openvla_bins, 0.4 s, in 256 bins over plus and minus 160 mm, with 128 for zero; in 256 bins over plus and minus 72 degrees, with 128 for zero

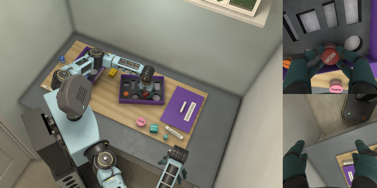R 147 365 1345, -4 51 86, -70 -63 35, 112, tips 19 -66 131, 19 66 131, -19 66 131, -19 -66 131. L 26 -3 1739, -4 51 86, 95 27 -13, 24, tips 19 20 130, 19 -20 131, -19 -19 130, -19 21 130. Base. Camera 1555, 3 -51 -86

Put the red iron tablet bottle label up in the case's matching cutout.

128 128 128 128 128 128 255 128 128 128 128 128 128 128 128 128 128 128 128 128 131 133 128 128 128 20 128 128 128 128 128 127 128 128 128 128 128 129 128 128 128
